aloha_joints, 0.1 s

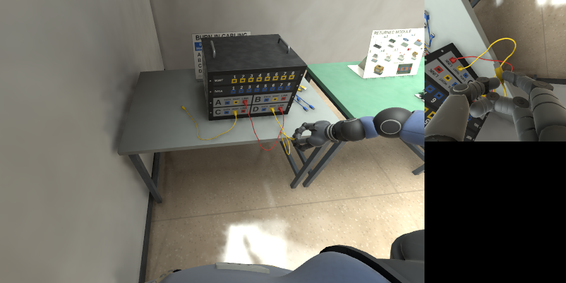R joints 49 90 -72 126 -29 -18 -43, 651 -477 926, 61 23 -75, -74 49 -45, 0, tips 0 -2 171, 15 22 176, -15 -24 120. Torso joints 750. Base. Head -7 49. Camera 131 -19 1562, 64 -8 -76, -13 -99 -1
[0.864, 1.572, -1.265, 2.191, -0.499, -0.319, -0.755, 0.00, 0.000, -0.002, 0.171, 0.015, 0.022, 0.176, -0.015, -0.024, 0.120, 0.750, 0.000, 0.000, 0.000, -0.126, 0.862]

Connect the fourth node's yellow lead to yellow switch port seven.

[0.910, 1.599, -1.196, 2.235, -0.611, -0.308, -0.902, 0.00, 0.000, 0.015, 0.159, 0.015, 0.000, 0.167, -0.015, -0.025, 0.119, 0.750, 0.000, 0.000, 0.000, -0.126, 0.862]
